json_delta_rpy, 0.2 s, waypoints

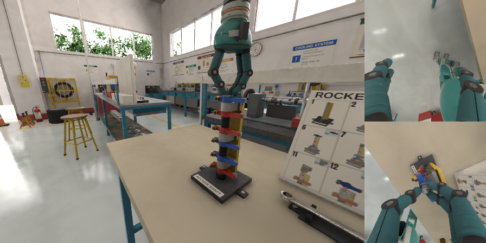R 569 -78 271, 0 0 -100, 32 -95 0, 11, tips 0 -16 146, 12 13 147, -12 12 146. L 270 381 344, 0 1 -100, 16 -99 -1, 126, tips 0 75 145, 12 -74 147, -12 -74 147. Base. Head 5 15. Camera 200 8 282, 96 8 -26, 9 -100 0

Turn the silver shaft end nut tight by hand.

{"right": {"position": {"x": 2.2, "y": -0.4, "z": -0.2}, "rotation": {"roll": 0.1, "pitch": -0.1, "yaw": -17.3}, "grip": 0.00, "thumb": {"thumb_x": 0.0, "thumb_y": 9.1, "thumb_z": -3.3}, "index": {"index_x": 0.0, "index_y": -4.6, "index_z": -1.6}, "middle": {"middle_x": 0.0, "middle_y": -3.8, "middle_z": -1.4}}, "left": {"position": {"x": 0.2, "y": 0.1, "z": 0.4}, "rotation": {"roll": 0.0, "pitch": 0.1, "yaw": 0.0}}, "base": {"forward": 0.4, "left": 0.3, "turn_left": 0.0}}
